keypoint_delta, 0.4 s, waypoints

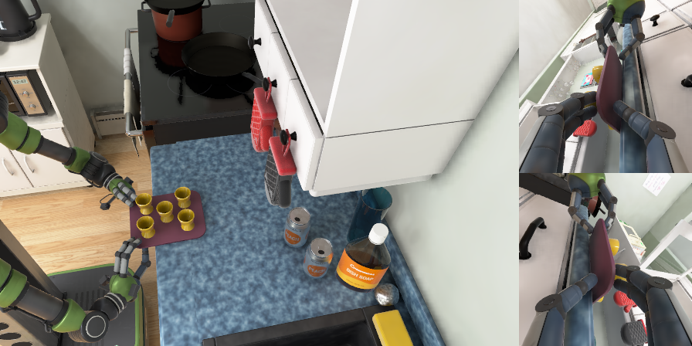R -292 1001 553, 24 -35 91, -47 -86 -20, 21, tips 0 -20 146, 12 18 147, -12 18 147. L -324 999 691, 62 -35 -70, 51 86 3, 21, tips 0 19 145, 12 -18 147, -12 -18 147. Camera 1001, 3 77 63, 100 -4 0

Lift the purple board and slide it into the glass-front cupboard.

R500500500493487497507511503t500510500i500497500m500490500 L500501500492487499506511500t500492500i500506500m500508500
